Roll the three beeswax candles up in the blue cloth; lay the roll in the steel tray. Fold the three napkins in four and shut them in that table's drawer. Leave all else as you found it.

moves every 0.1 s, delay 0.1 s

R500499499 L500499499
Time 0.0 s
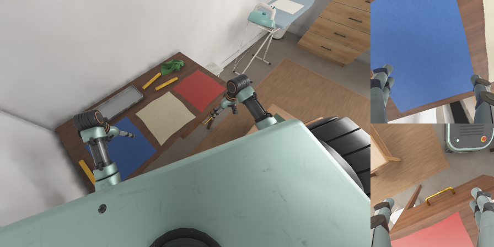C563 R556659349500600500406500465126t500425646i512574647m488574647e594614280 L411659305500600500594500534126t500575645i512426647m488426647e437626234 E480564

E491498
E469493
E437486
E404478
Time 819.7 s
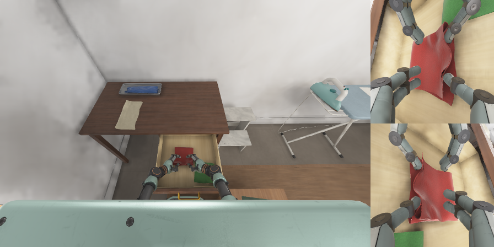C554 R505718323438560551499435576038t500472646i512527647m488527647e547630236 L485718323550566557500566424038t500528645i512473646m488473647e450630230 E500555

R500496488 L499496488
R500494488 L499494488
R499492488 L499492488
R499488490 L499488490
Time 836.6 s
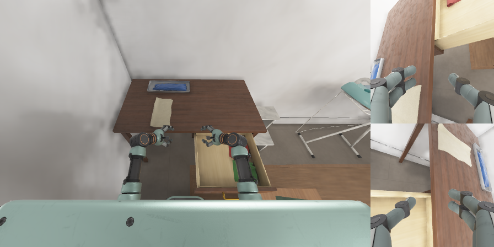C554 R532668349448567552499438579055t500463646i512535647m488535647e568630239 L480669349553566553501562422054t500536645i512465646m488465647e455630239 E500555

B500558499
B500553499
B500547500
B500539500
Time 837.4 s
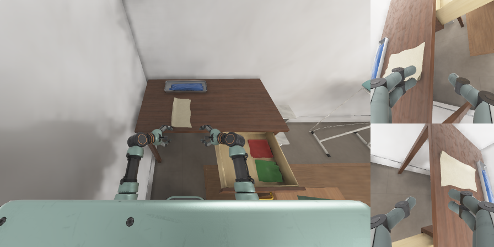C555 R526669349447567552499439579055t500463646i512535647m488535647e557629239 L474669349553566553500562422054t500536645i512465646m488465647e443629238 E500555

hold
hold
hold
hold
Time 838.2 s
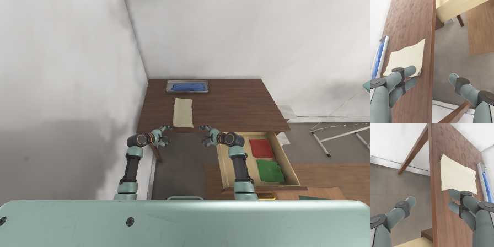C554 R526669349447567552499439579055t500463646i512535647m488535647e557629239 L474669349553566553500562422054t500536645i512465646m488465647e444629238 E500555

R498502503t500496500i500504500m500504500 L503501503t500504500i500495500m500495500
R493504507t500488500i500512500m500513500 L504504508t500513500i500487500m500487500
R491505511500499501500t500486500i500515500m500515500 L504506511t500517500i500483500m500483500
R490506512 L505506512499500500500
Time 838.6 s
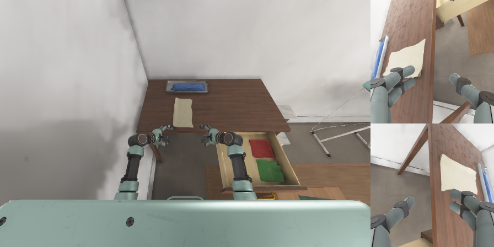C554 R524670352446567552499439579074t500454646i512545647m488545647e555629243 L475671352553566553500562422075t500547645i512455647m488454647e444629242 E500555

R490506513499500501500 L507506513
R489506513 L507506514
R488507514500499501500 L507507514
R488508515 L507508515
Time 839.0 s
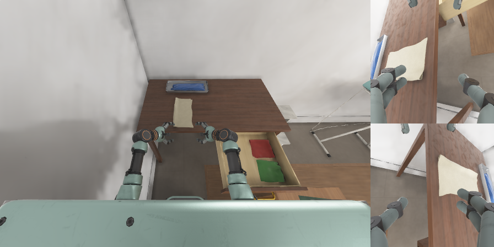C554 R519673358445567551500439579084t500449646i512550647m488550647e552628249 L478674358553567552500561421089t500554645i512448646m488448647e447629249 E500555

R488507515 L507507515
R488508515499499501500 L508508515499500500500
R489508514 L507508515
R489508514 L507508515
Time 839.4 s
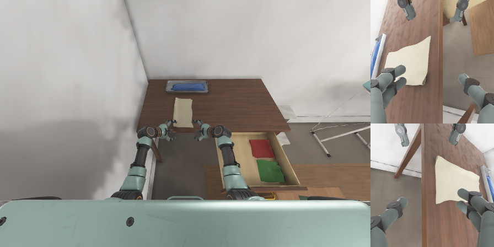C555 R513678365444566549499440580084t500449646i512550647m488550647e549626258 L482678365553567551500560420089t500554645i512448646m488448647e448627257 E500555

R489508513500499501500 L506508513
R491508512 L505508512499499501500
R493508510499500501500 L504508510
R494507508499499501500 L504507508499500500500
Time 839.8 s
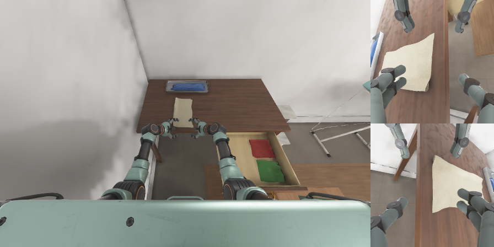C555 R510682370443566548499440580084t500449646i512551647m488550647e548624265 L484682371552568551500560420089t500554645i512448646m488448647e450625264 E500555

R496507506499499501500 L503507506
R498507504 L502507505
R499507502500500501500 L501508502
R500507502 L500507501
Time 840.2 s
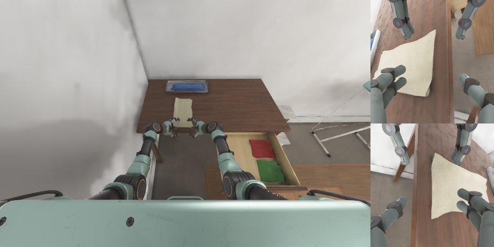C555 R508686373441565547500441581084t500449646i512551647m488550647e549622270 L485686374553568551501559419089t500554645i512448646m488448647e449623268 E500555

R500508500 L500507500
R500507500 L500507501
R500507500 L500507500
R500507501 L499507500
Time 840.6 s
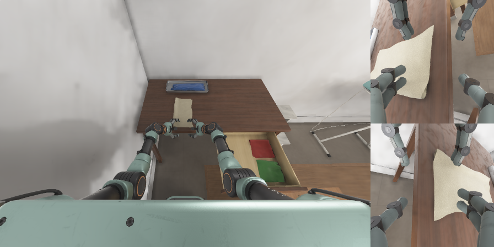C555 R508689374441565547500441581084t500449646i512551647m488550647e549621273 L485689374553568550500559419089t500554645i512448646m488448647e449622270 E500555

R500507500 L499507500
R500506500 L500506500
R500505499 L500505500
R500503499 L500504499
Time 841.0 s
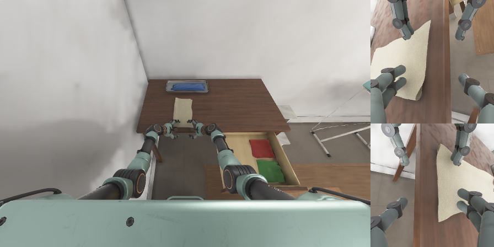C555 R508693374441565547500441581084t500449646i512551647m488550647e549620275 L485693375553568551501559419089t500554645i512448646m488448647e449621272 E500555

R500501499
hold
hold
L500499499
hold
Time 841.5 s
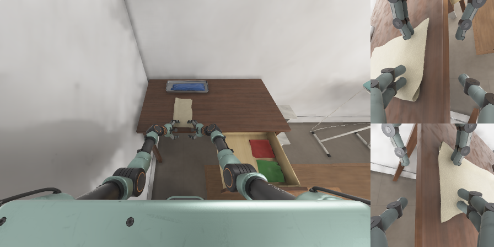C555 R508693374441565547500441581084t500449646i512551647m488550647e550619276 L485694375553568551500559419089t500554645i512448646m488448647e448621272 E500555

hold
R500498499 L500498499
R501497499 L501496499
R501497498
hold
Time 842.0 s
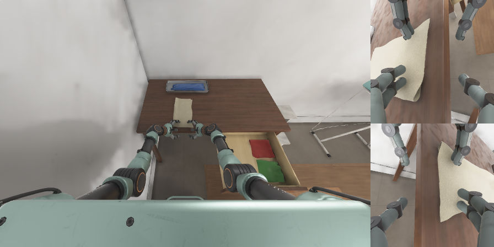C555 R508693374441565547500441581084t500449646i512551647m488550647e550620275 L485693375553568551501559419089t500554645i512448646m488448647e449621272 E500555

L500499499
hold
R499499499t500498500i500502500m500502500
R497500500500499500500 L499500499
R495501500500499501500t500498500 L499501499499500500500
R495502501500499501500 L498502499
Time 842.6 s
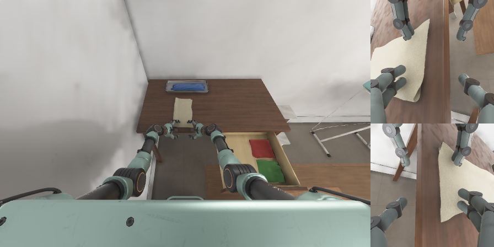C555 R507693375440565547499441581088t500447646i512552647m488552647e549619277 L485694375553569550500559419089t500554645i512448646m488448647e448621273 E500555

R495503500500499501500 L498501500
R496503499 L499502500
R497504498 L500502499
Rm500499500
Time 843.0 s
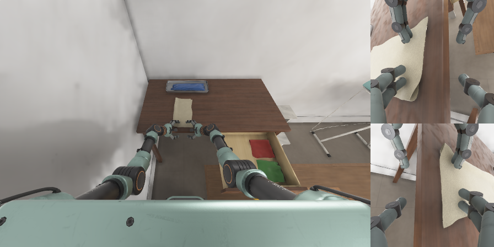C555 R505695375439564546499441581089t500447646i512552647m488554647e549617279 L484695375553569550501558419090t500554645i512448646m488446646e448621274 E500555

R500500499
R500500499m500496501
L501501499
R500501498m500495501 Lm500502500
Lm500503500
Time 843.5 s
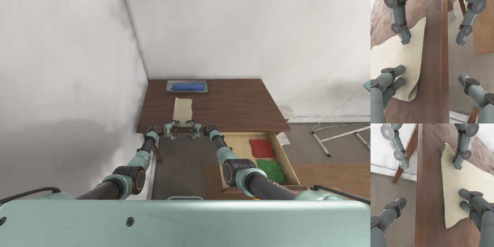C554 R505695375439564547499441581090t500447646i512552647m488555646e549617280 L484695375552569550500559419091t500554645i512448646m488445646e448621274 E500555

Rm500494500 Lm500504500
Rm500493500 Lm500505501
hold
Rm500493501 Lm500505501
R500501498m500492501 Lm500506501
hold
Rm500491501
Lm500506501
Rm500495501 Li500501500m500503501
Rt500504500i500496500m500494501 L500501498500500500500t500495501i500504501m500505501
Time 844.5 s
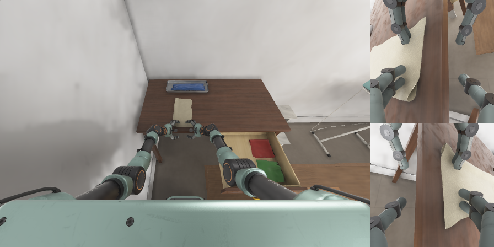C554 R505695375439564547499441580089t500447646i512552647m488554646e549617280 L484695375552569550501559419090t500554645i512448646m488445646e448621274 E500555

R500501497500499500500t500503500m500499501 Lt500496500i500504500m500505500
R500500496t500502500i500501500 L501500497501500499500t500496500
R500500496500500501500t500503500i500498500m500494501 Lt500499500m500503501
R500499496501500501500t500501500i500496500m500495500 L500499496501500500500t500494500i500506500m500508501
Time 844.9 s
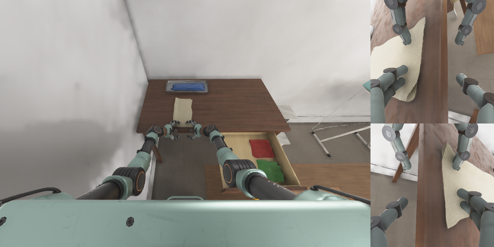C555 R505695374438563547499440580085t500450646i512550647m488556647e549618279 L485695374553567552501560420084t500550646i512452646m488446646e448621273 E500555

R500499495502500500500t500502500m500488500 L500499495502500500500t500498500i500505500m500506500
R500499495502500500500t500502500i500495500m500488500 L500499495502500500500m500511500
R500499496502500500500t500507500i500495500m500487500 L500498496502500500500t500499500i500504500m500512500
R500499496i500495500m500494501 L500499497t500499500m500506500
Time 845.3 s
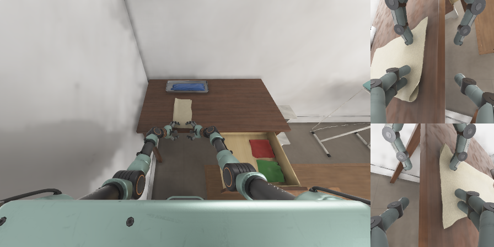C554 R505695374438561549499437578077t500453646i512544647m488550646e549619276 L484695373553566554501563422076t500547646i512457647m488451646e448623270 E500555

R500499496501500500500t500499500i500498500m500497501 L500499497501500500500t500494500i500505500m500506500
R500499496502500500500t500503500i500494500m500492501 L500499496502500500500t500499500i500502500m500504500
R500499496502500500500i500495500m500491500 L501499496503500500500t500495500i500506500m500508500
R500498496502500500500t500508500i500495500m500489500 L501498496t500496500i500504500m500506500
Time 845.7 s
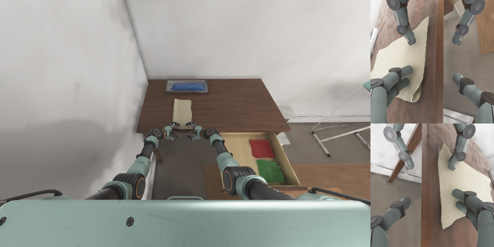C555 R505695372439560551499435576069t500457646i512539647m488547647e549621273 L485695372553564556501565424070t500544646i512461647m488454646e449624267 E500555

R500498496502500500500t500504500i500495500m500489500 L500498497502500500500i500505500m500510500
R500499496502500500500t500504500m500489500 L500499497503500500500t500495500m500506500
R500499497502500500500t500505500i500495500m500488500 L500499497t500495500i500505500m500509500
R500499497502500500500m500501500 L500498497502500500500t500495500m500505500
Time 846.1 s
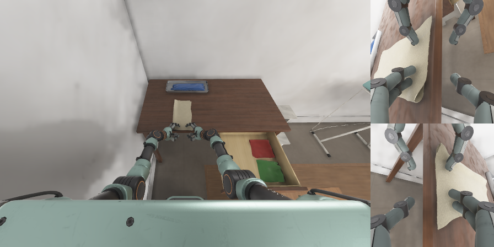C554 R505694371439558553499432574058t500463646i512534647m488541647e549622270 L485694371553562558501568426058t500538646i512466647m488459646e449624265 E500555

R500499496502500500500t500505500i500495500 L500498497503500500500t500495500i500505500m500510500
R500499496503500500500t500502500i500499500m500500499 L500498497t500495500m500510500
R500498497503500500500t500504499i500497499m500494499 L500498496502500500500t500495500i500505500
R500497497503500500500t500505500i500496500m500497500 L500499496503500500500t500495500m500505500
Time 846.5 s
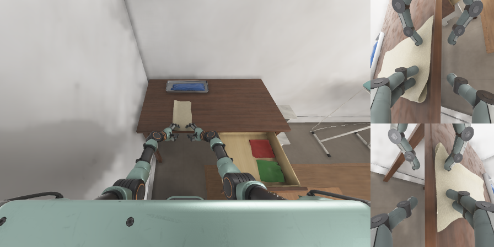C555 R505694370439556555499430571051t500467646i512531647m488540647e548623268 L485693370553560560501570429047t500532646i512470647m488465647e449625262 E500555

R500497497t500505500i500495500m500490500 L500499496503500500500t500495500i500505500m500501500
R500498497502500500500t500505500i500495500m500488500 L500499497502500500500t500498500i500502500m500502500
R500498498503500500500t500505500i500495500m500488500 L500498497502500500500t500494498i500504499m500506499
R500498497503500500500t500505500i500496500m500488500 L500497497503500500500t500495500i500504500m500504500
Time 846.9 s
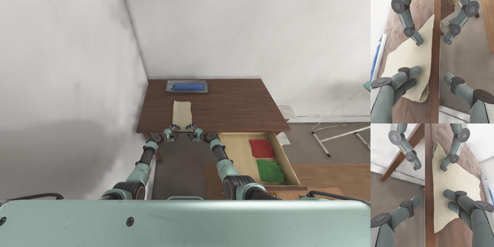C555 R505693369439554558499426568036t500474646i512524647m488531647e548624266 L485693369553558563500573432037t500526645i512475646m488468647e449626260 E500555

R500499496503500500500t500504499m500497499 L500497497503500500500t500495500i500505500m500512500
R500499496502500500500t500504500i500496500m500495499 L500498498503500500500t500497500i500504500m500512500
R500499496502500500500t500504499 L500498498503500500500t500497500m500502500
R500498497503500500500t500508497i500494498m500491498 L500499496502500500500t500491498i500507499m500505498
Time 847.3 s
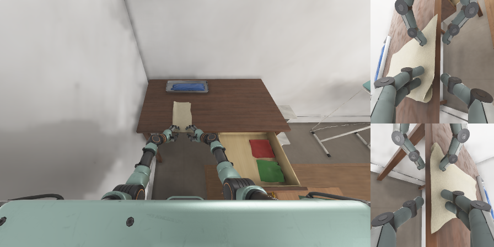C554 R505693368439552559499424565029t500479645i512521647m488528647e548625264 L484692369552555565500576435028t500522645i512479646m488474647e449626258 E500555

R500498497503500501500t500504500i500495500m500492500 L500499496502500499500t500496500i500504500m500502499
R500498497503500501500m500488500 L500498497503500500500t500496501i500504501m500501500
R501498497503500500500t500501502i500497501m500489500 L500498498503500500500t500499500i500501500m500503500
R500498497t500503501i500496501m500492500 L500497498503500500500t500493497i500505498m500508498
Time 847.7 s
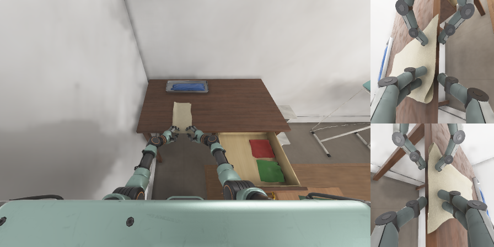C554 R505692368438548562499421561018t500483645i512516647m488521648e548625262 L485692368553552567501579439019t500516645i512484646m488476646e449627257 E500555

R500499497502500500500t500504500i500495500m500500499 L500497497503500500500t500496500i500505500m500508500
R500499497503500500500t500505500i500495500 L500497497503500500500m500511500
R500498497503500500500t500504499i500497499m500493498 L500498498503500500500m500503501
R500497497t500508496i500494497m500488497 L500498498t500497501i500504500m500505500
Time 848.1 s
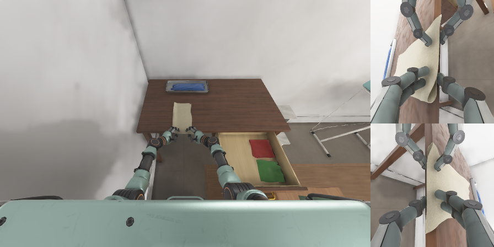C554 R505691367438546564499419559011t500488645i512511647m488521647e548626260 L484691367553549569501581442010t500513645i512488647m488483647e449627255 E500555

R500497498t500504500i500495500m500495500 L500498497t500496501i500505500m500506500
R500497498i500497501m500496500 L501497497t500496500i500505500
R499499498i500498501m500496500 Lt500495500i500505500m500507499
R499500499t500503501i500495500m500495500 Lt500494500i500505500m500508499
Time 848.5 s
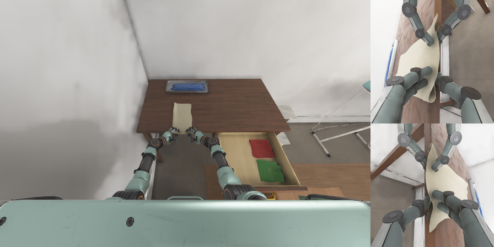C554 R505691366438546564500419558003t500491645i512508647m488516647e548626259 L485690366553549569500582442003t500509646i512492647m488486648e449627254 E500555

Rt500504500i500495500m500495500 L500500499i500506500
Rt500505500i500495500m500494500 L500501499i500507499m500503499
R499501499t500506499i500494499m500498499 Lt500491496i500508497m500509497
Rt500504498i500495498m500495498 Lt500484492i500513493m500514494
R500501499500500500500t500511494i500490495m500489496 Lt500479489i500517492m500519493
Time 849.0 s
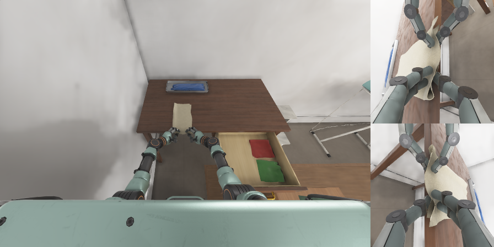C554 R505691366438546564500418558001t500493647i512506648m488516648e548626259 L485690367553549570501582442001t500508647i512493648m488486648e449627254 E500555

Rt500516492i500485493m500484495 Li500517492
R500501499t500518490i500483492m500483493 L500501499m500518493
Rm500484494
Rt500517491i500483492
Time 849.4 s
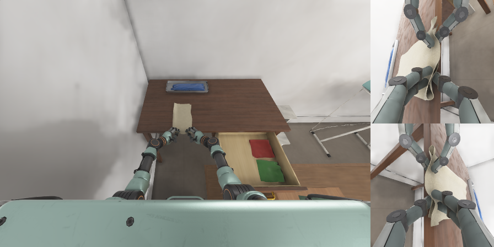C554 R505690367438545564500418557000t500495645i512507648m488513647e548626260 L485690367553549570501582442001t500508647i512493648m488487648e449627254 E500555

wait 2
R501503497 L500501498
R501502496 L500500497
R500501495 L500500497
R500500495 L500499496
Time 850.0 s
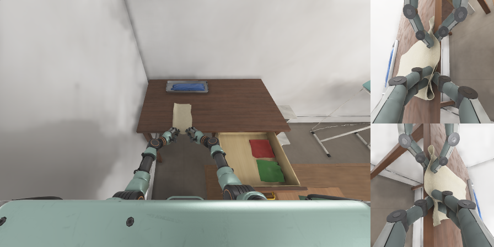C554 R505690366438545564500418557000t500495645i512507648m488511647e548626258 L485690366553549570500582442001t500507647i512493648m488487648e449628253 E500555

R500498495499499500500 L500496496
R501494495 L500492496500501499500
R501490496500499501500m500489495 L500489497
R501487497 L500487497
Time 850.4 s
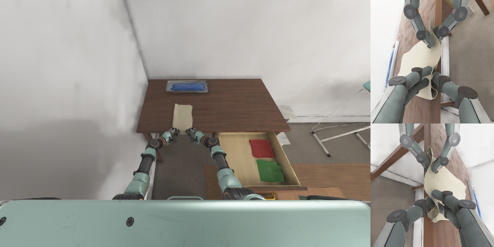C554 R505687364437545563499418558000t500495645i512507648m488508646e548627256 L485687364554549569501582442000t500507647i512493648m488488648e449628251 E500555

R501486497501498501500 L501486497501502499500
R501486496501498502500 L501486496502504498500
R501486496502498502500 L501486496502504498500
R502485496502498501500 L502485496502503497500
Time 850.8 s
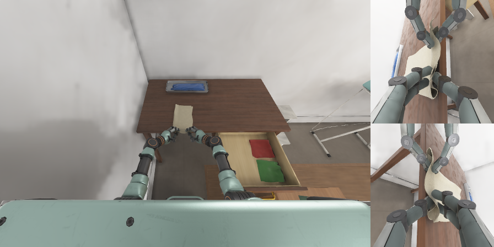C554 R505682363435543562499417556000t500495645i512507648m488508646e548627253 L485681363558546568500583444000t500507647i512492648m488488648e449628248 E500555

R503485496502498501500 L502485496502503498500
R503485496 L502486496502503498500
R503486496501499501500 L503486496502502498500
R502487496501499501500 L503487496501502498500
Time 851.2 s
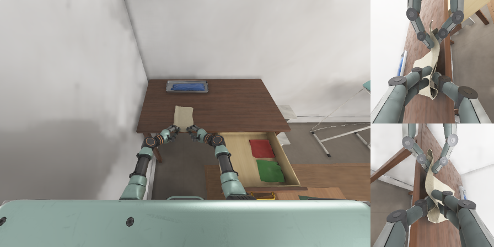C554 R507675362433541562499416555000t500495645i512507648m488508646e549628250 L486675362562542566501584446000t500507647i512492648m488488648e448629246 E500555

R502488496502498501500 L503489496501502499500
R502491497 L501491497501502499500
R501495498 L501495498
R501498499500500501500
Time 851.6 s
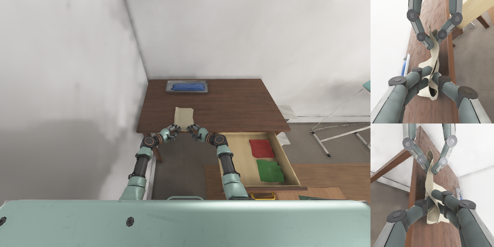C554 R507672361431539561499415553000t500495645i512507648m488508646e550628248 L487672361564541565500585447000t500507647i512492648m488488648e448629245 E500555

R500499499
L500499499
L500498499
R500495499e500496501 L500495499e500496500
R500489499e500489501 L500489499e500489501
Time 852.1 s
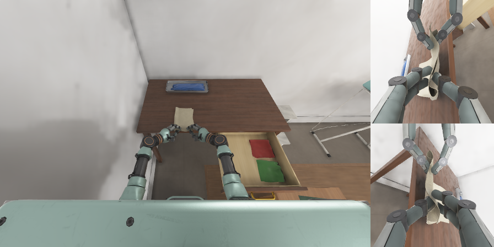C554 R507672361431539561500416553000t500495645i512507648m488508646e550628248 L487672361564541565500585447000t500507647i512492648m488488648e448628245 E500555

R500482499e500482501 L500482499e500482501
R500477499e500479500 L500477499e500479500
R500472499e499479499 L500472499e501479499
R500474499e499480500 L500474499e501480500
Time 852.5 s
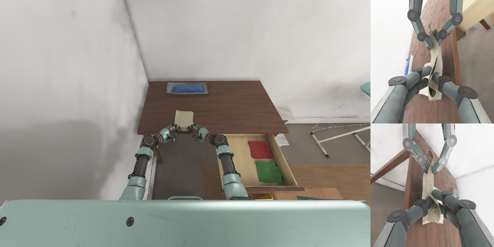C554 R507671361431539561500416553000t500495645i512507648m488508646e550627248 L487671361564541565500585447000t500507647i512492648m488488648e448628245 E500555

R500478499e500480501 L500478499e500480500
R500481499e500480501 L500481499e500480501
R500479500e500479501 L500479499e500480501
R500480499e500480501 L500480499e500480501
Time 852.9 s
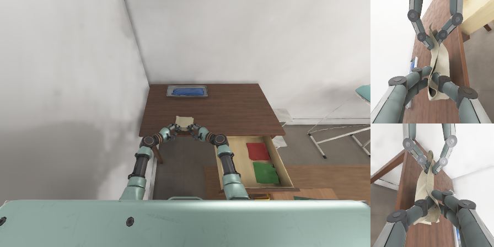C554 R507670361431539561500415553000t500495645i512507648m488508646e550627248 L487670361564541565501585447000t500507647i512492648m488488648e448628245 E500555

R500480499e500480501 L500480499e500480501
R500479499e500480501 L500479499e500480501
R500479499e500480501 L500480499e500480501
R500483499e501480502 L500483499e500480502
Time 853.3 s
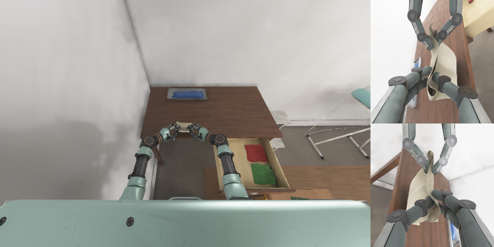C554 R507670361431539561500415553000t500495645i512507648m488508646e550627248 L487670361564541565501585447000t500507647i512492648m488488648e448628245 E500555

R500491499e501485502 L500490499e499485503
hold
hold
hold
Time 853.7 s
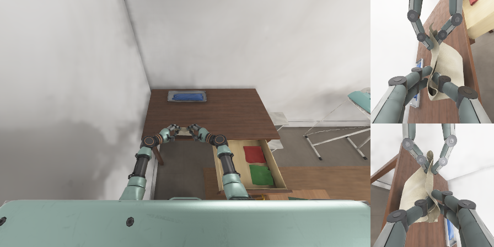C554 R507672361431539561500415553000t500495645i512507648m488508646e550628248 L487672361564541565501585447000t500507647i512492648m488488648e448629245 E500555

hold
hold
R501494495 L501494496
R503489493501499500500 L502489494501502499500
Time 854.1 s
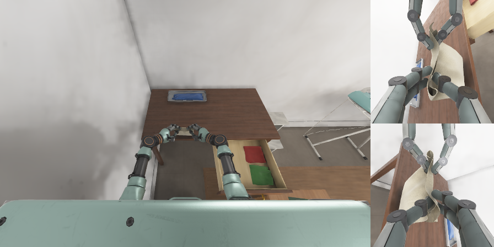C554 R507672361431539561500415553000t500495645i512507648m488508646e550628247 L487672360564541565500585447000t500507647i512492648m488488648e448629244 E500555

R503485492 L503486492
R504483491501498501500 L503484491501503498500
R504483490 L504483490501503498500
R504483490501498501500 L503484490501503498500
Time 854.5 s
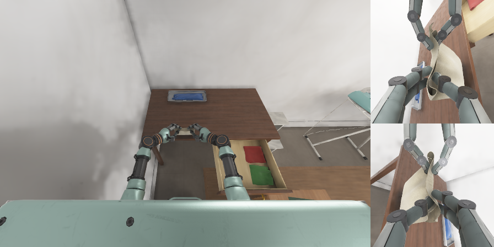C554 R509666357430538560499415552000t500495645i512507648m488508646e551629243 L488666357567539563500585448000t500507647i512492648m488488648e448629241 E500555

R503485490501498502500 L503485490501503498500
R503486490 L503486490
R503487490501499501500 L503487490501502499500
R503489489501498501500 L503490489501503498500
